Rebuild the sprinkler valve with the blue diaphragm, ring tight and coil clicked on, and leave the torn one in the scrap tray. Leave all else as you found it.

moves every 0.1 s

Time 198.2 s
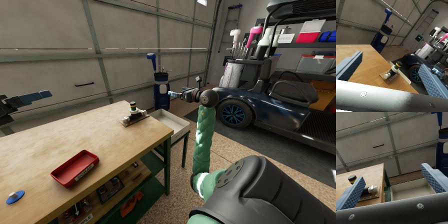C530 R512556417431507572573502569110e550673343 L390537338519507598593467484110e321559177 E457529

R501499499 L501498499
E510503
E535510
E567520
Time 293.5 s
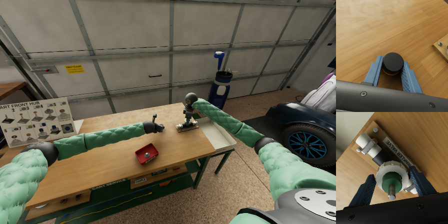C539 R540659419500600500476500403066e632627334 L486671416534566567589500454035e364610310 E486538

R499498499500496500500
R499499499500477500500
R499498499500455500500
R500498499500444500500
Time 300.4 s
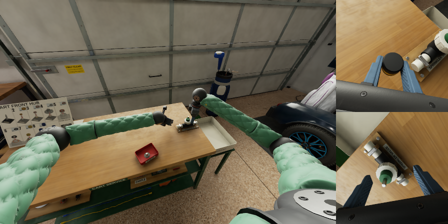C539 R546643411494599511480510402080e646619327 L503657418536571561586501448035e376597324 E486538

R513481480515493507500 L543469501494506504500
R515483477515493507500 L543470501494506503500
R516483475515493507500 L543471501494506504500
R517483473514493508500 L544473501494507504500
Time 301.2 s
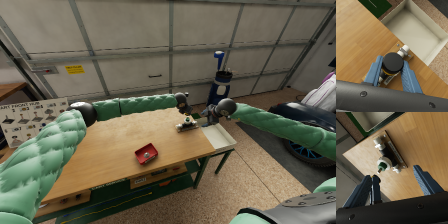C539 R558630393470583546494547412080e679590295 L537638420536583542576500435035e403579342 E486538

R509489485508496504500 L508502500
R508491486507497503500 L503500499
R508492488506498503500
R507492488505497503500
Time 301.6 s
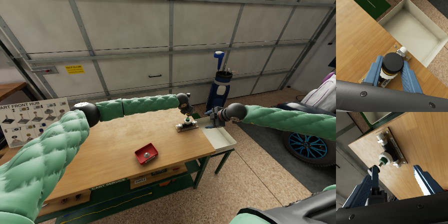C539 R562626387462575554496557418080e686559289 L540639421537583542576500435035e406580343 E486538

R505493491504497502500
R502496494
hold
hold
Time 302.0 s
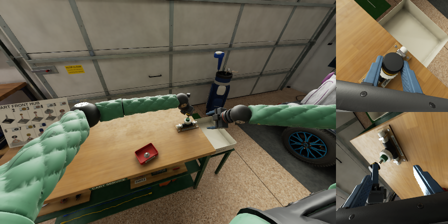C539 R564624385459573555497559420080e686542289 L540639421537583542576500435035e406580343 E486538

hold
hold
L499503498
L499508498
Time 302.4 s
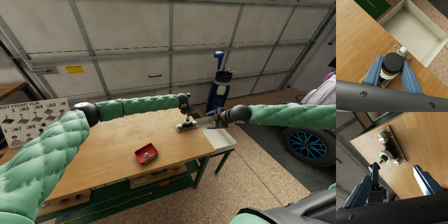C539 R564624385459573555497559420080e686542289 L540639421537583542576500435035e406580343 E486538

L498508497
L496502496501500499500
L496500496505500496500
L497501497509500492500
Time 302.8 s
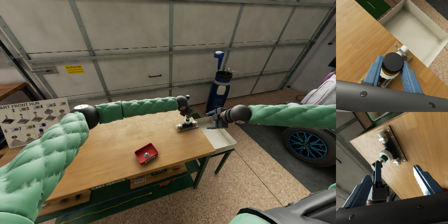C539 R564624385459573555497559420080e686542289 L539642420539581545576500435035e404583342 E486538

L498504497512500490500
R499498498 L498506497512500489500
L498504498508500492500
L499500498504500497500
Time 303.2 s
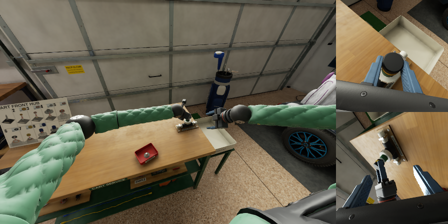C538 R564624385459573555497559420080e686543289 L539645420549566556575499434035e398595337 E486538

hold
hold
L499502499
L499506499501500499500
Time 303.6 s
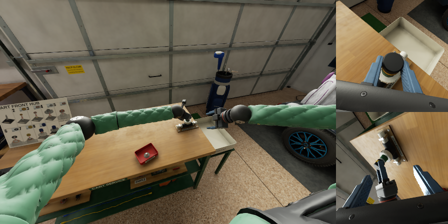C539 R564624385459573555497559420080e686543289 L539645420549566557576500435035e397595336 E486538

L499508499
L499508499
L499510499
L499513498
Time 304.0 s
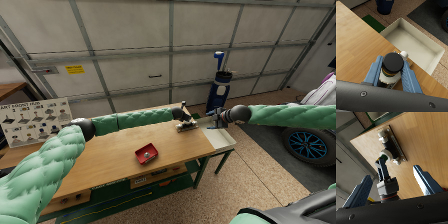C538 R564624385459573555497559420080e686543290 L539647421550564558575500434035e398598336 E486538

L499514498
hold
hold
hold
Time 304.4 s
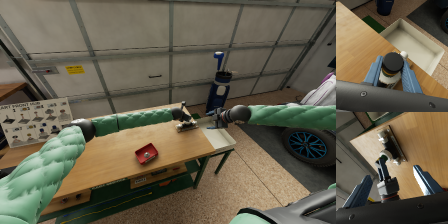C538 R564625386459573555497559420080e686544290 L539647421550564558575500434035e398598336 E486538

L499508498
L499503498
L499500498
L499497498
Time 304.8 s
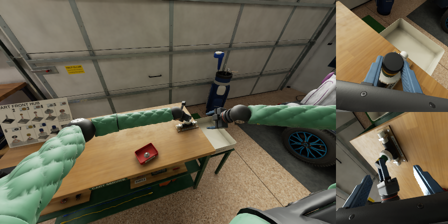C538 R564625385459573555497559419080e686544290 L539647420550564558575500434035e397597336 E486538

L499496498
hold
hold
hold
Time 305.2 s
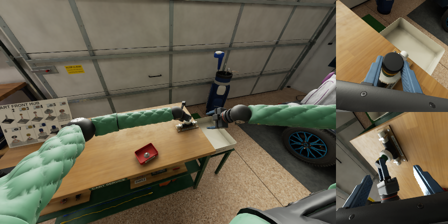C539 R564624385459573555497559420080e686543289 L539647420550565558576500434035e397597336 E486538

L499496498499500501520
hold
hold
hold
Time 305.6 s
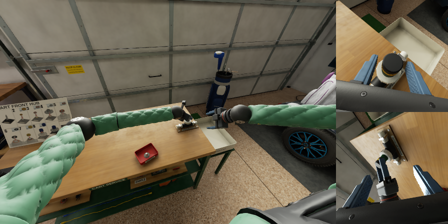C539 R564624385459573555497559420080e686542289 L539646420549565557576500434055e397596336 E486538

L498498498500500500520
L495489495
L491478490
L486468484e485488498
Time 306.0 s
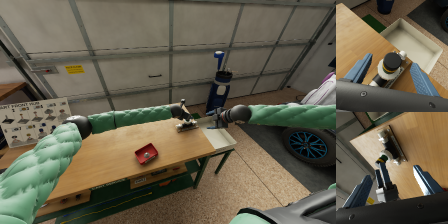C539 R564624385459573555497559419080e686543289 L537642418549565557576500435075e395593336 E486538

L482464479
L480465476
L480469477
L484482481
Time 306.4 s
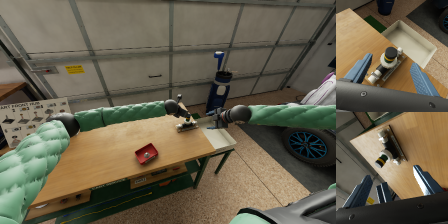C538 R564625385459573555497559420080e686543290 L529627408549565558576500435075e385587333 E486538

L488497486
L494503492
L497501497
R500498498
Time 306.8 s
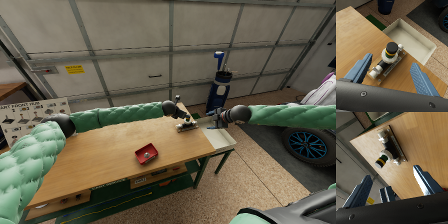C538 R564625385459573555497559419080e686543289 L527628406549565557576500435075e381587332 E486538

hold
hold
hold
hold
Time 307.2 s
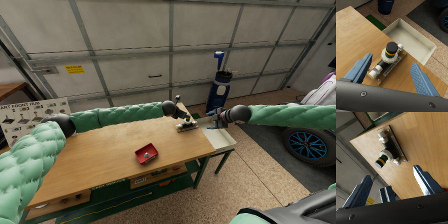C538 R564625385459573555497559420080e686543289 L527628406549565557576500434075e381587332 E486538

hold
hold
hold
hold
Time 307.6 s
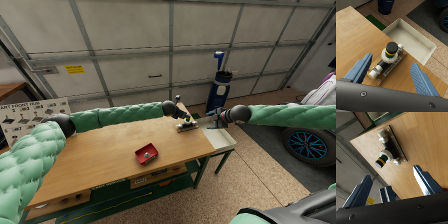C538 R564625385459573555497559420080e686543290 L527628406549565557576500434075e381587332 E486538

done
